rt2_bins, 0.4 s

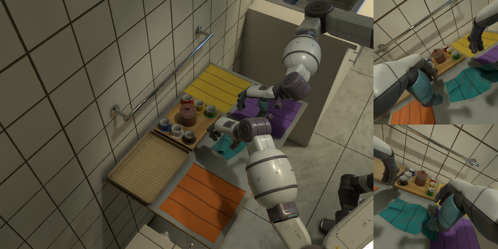R 635 -21 131, 16 10 -98, 93 -35 12, 58, tips 21 19 153, 30 97 154, 6 98 154. L 687 156 131, 5 -8 -100, -94 33 -7, 54, tips 21 -21 153, 30 -95 155, 6 -96 154. Base. Camera 507 987 1278, 24 -58 -78, -94 -35 -2

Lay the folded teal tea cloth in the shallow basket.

0 132 118 115 145 128 99 128 128 128 128 128 128 128 128 128 128 133 116 115 123 136 135 138 128 128 128 128 128 128 128 128 128 128 128 128
